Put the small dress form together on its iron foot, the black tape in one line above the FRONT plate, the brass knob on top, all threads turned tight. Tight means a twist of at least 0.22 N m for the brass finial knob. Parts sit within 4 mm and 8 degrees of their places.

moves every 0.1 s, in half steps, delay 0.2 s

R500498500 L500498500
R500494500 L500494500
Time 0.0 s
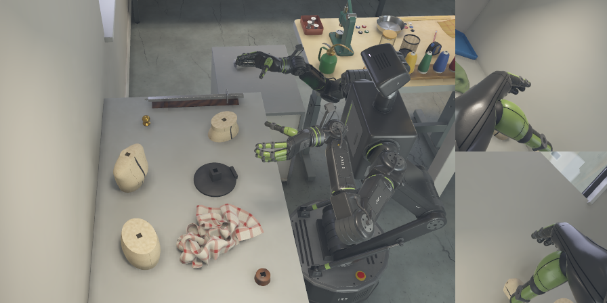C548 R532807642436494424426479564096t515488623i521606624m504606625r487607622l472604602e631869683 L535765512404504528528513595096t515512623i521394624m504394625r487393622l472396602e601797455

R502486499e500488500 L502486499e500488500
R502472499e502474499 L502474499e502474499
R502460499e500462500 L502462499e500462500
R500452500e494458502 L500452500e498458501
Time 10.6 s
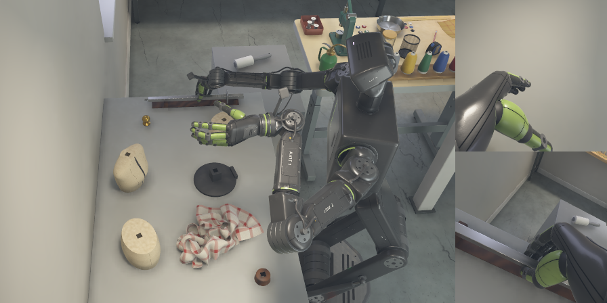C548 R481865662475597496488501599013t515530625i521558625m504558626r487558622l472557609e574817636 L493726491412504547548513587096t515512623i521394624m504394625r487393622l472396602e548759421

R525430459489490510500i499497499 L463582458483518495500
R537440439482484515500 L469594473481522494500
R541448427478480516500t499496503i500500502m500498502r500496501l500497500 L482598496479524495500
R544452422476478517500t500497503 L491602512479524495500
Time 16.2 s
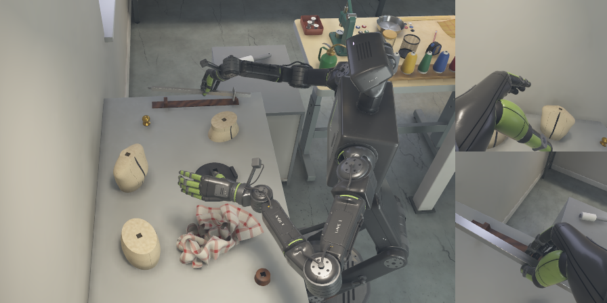C548 R489844646463591480479512597012t516533624i521560625m504559625r487558621l472556609e585817644 L489802502453548574587536532096t515512623i521394624m504394625r487393622l472396602e569781407

R542448418476478522500e547508511 L520586544482520496500
R541450421477476519500e541508508 L520584544481518494500
R539452422477476519500e538508505 L518584544481518494500
R534456426476478522500e537512501 L518586544483520495500
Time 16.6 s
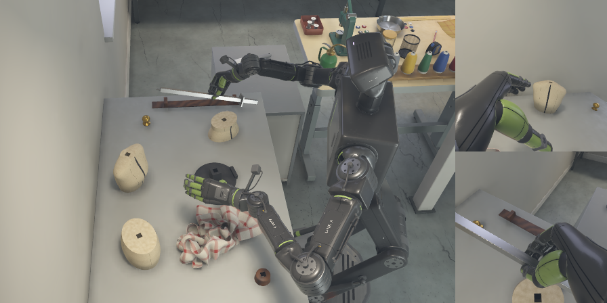C548 R498833627455579459461524589012t516533624i521560625m504559625r487558621l472556609e597819648 L493821512466559573592537514096t515512623i521394624m504394625r487393622l472396602e563788411

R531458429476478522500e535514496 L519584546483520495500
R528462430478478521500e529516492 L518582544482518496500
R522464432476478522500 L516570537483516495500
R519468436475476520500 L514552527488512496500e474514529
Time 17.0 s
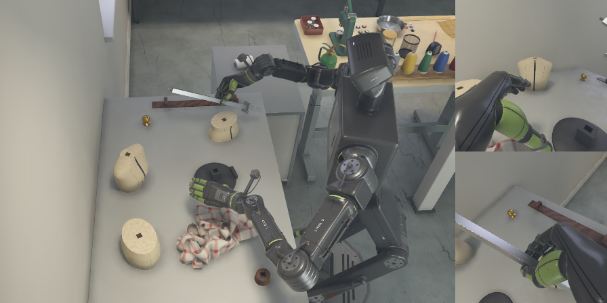C548 R505823610453563438442531576012t515533624i520560625m504559625r487558621l472556609e605821648 L497841522479569569594534495096t515512623i521394624m504394625r487393622l472396602e556795418

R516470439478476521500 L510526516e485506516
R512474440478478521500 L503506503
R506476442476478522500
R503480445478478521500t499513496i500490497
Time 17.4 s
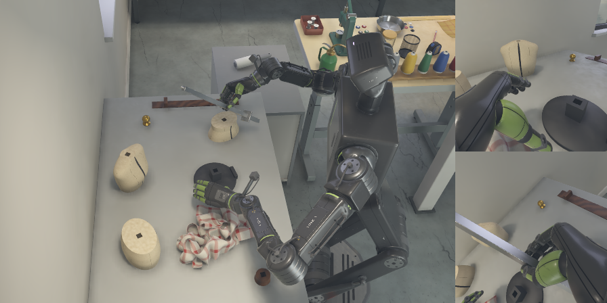C548 R509816595457544421426532559012t515533624i520560625m504559625r487558621l472556609e610826645 L500853528486576564594531483096t515512623i521394624m504394625r487393622l472396602e551799424

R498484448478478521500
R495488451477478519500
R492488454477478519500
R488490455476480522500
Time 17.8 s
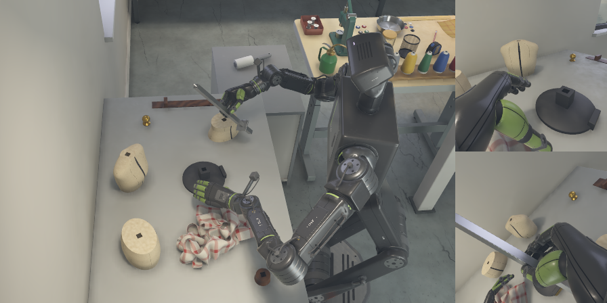C548 R510812582466523409413528540012t515533624i521559626m504559625r487558621l472556609e611831640 L500853528486576564594531484096t515512623i521394624m504394625r487393622l472396602e551799424

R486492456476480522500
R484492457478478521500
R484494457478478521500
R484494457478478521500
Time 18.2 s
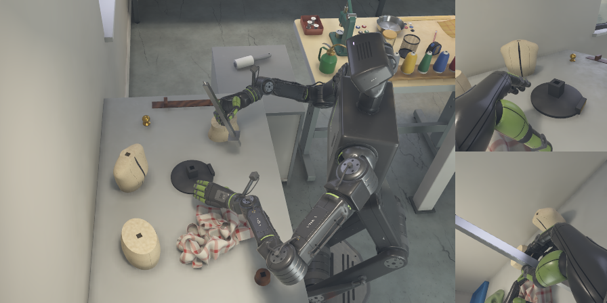C548 R507810572480501402404519520012t514533624i521559626m504559625r487558621l472556609e608835634 L500853528486576564594531484096t515512623i521394624m504394625r487393622l472396602e551799424

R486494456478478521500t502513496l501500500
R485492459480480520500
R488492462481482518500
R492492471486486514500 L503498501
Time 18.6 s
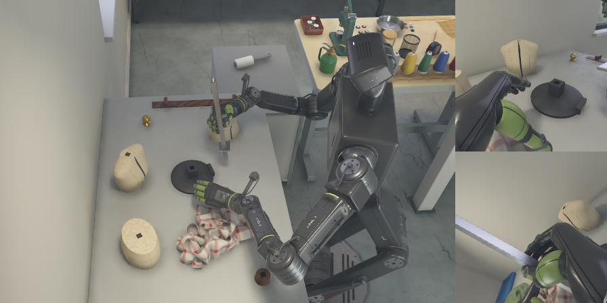C548 R504808562498483401400506501012t514533624i521559626m504559625r487558621l472556609e600841622 L500853528486576564594531484096t515512623i521394624m504394625r487393622l472396602e551799424

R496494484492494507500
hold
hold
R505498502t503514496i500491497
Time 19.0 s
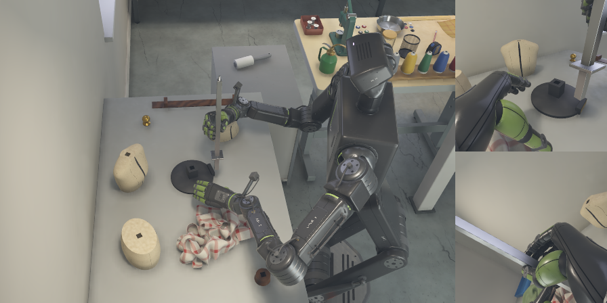C548 R501807555510473404401495491012t514532624i521559626m504559625r487558621l472557609e593843611 L500853528486576564594531484096t515512623i521394624m504394625r487393622l472396602e551799424

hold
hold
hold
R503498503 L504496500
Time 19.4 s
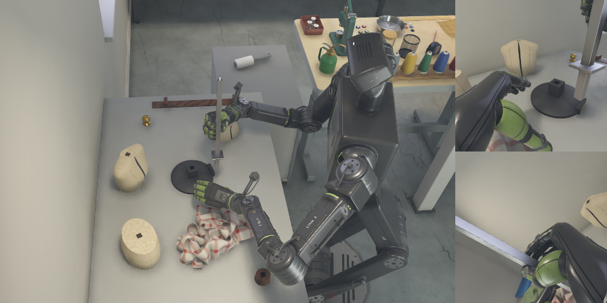C548 R502807556510473404401495491012t514532624i521559626m504559625r487558621l473557609e594843610 L500853528486576564594531484096t515512623i521394624m504394625r487393622l472396602e551799424

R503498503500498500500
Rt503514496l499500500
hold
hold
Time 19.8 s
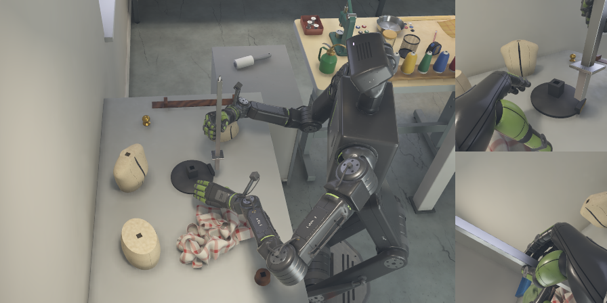C548 R502807556511473404401496490012t514532624i521559626m504559625r487558621l473557609e594843611 L501853528486576564594531484096t515512623i521394624m504394625r487393622l472396602e551799424

R480496503 L491502505497500491500
R453496505 L480508509495498481500
R429496509m500498500l501499500 L470514511492496473500
R420496508e426466495 L466518512491496469500
R428494507e432462506 L471514513492496471500
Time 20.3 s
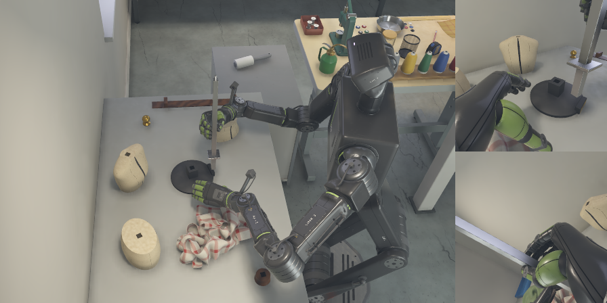C548 R497807556511473404401495490012t514532624i521559626m504559625r487558621l472557609e589842610 L499854529492578562596523484096t515512623i521394624m504394625r487393622l472396602e548796426

R445494507e447468500 L480510509492498477500
R474494505e471482498 L491502503495498487500
Rt504514495m500498499l500499500
hold
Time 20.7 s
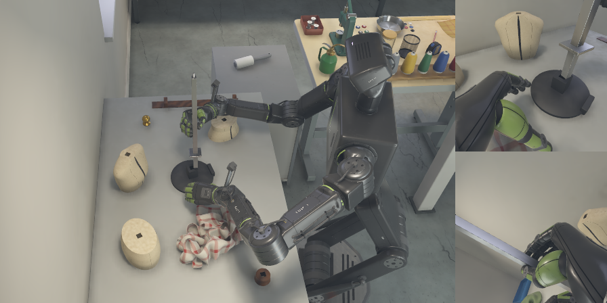C548 R480808558511473404401496490012t514532624i521559626m504559625r487558621l472557609e574835609 L492858531507582557599502485096t515512623i521394624m504394625r487393622l472396602e538788434

hold
hold
hold
R498500501501494502500
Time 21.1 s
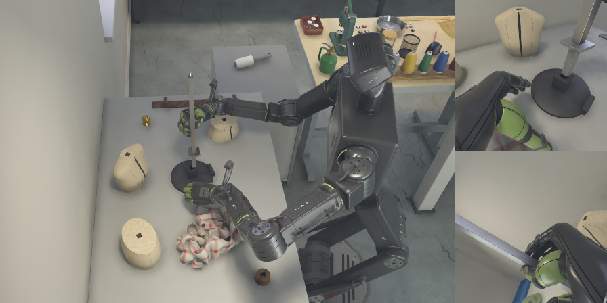C548 R480807558511473404401495490012t515532624i521559626m504559625r487558621l472556610e574834609 L492858531508582557599500486096t515512623i521394624m504394625r487393622l472396602e537786435

R497502499501486502500 L503498501
R495504498503480503500l499499500
R494508496504476505500
R496506495503478503500
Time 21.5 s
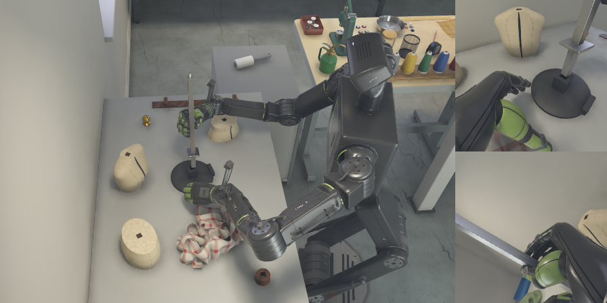C548 R479808558516473405401495485012t515532624i521559626m504559625r487558621l472556610e571832609 L492858531508582557599500486096t515512623i521394624m504394625r487393622l472396602e537786435

R499502496503482503500
R502498499
hold
hold
